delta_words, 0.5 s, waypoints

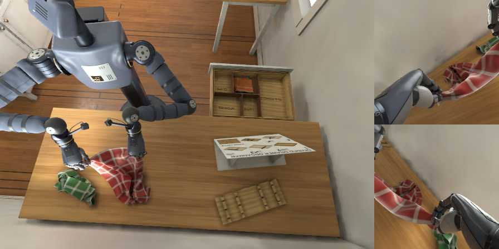R -470 847 85, 4 99 -12, 29 -13 -95, 0, tips 16 43 123, 21 57 125, 5 57 125, -12 52 122, -28 54 109. L -234 848 124, 0 99 -13, -3 13 99, 0, tips 14 -39 125, 21 -51 126, 4 -49 126, -12 -47 121, -27 -49 109. Base. Camera 1202, 1 95 30, 100 -1 0

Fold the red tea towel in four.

R left 1 up 17 away 14 cw 5t501510496i499493497m500496498r500501500l500501500 L right 6 up 18 away 8 tipnear 1 ccw 1t502480493i499512496m501505497r500500500l500500500 B500500500
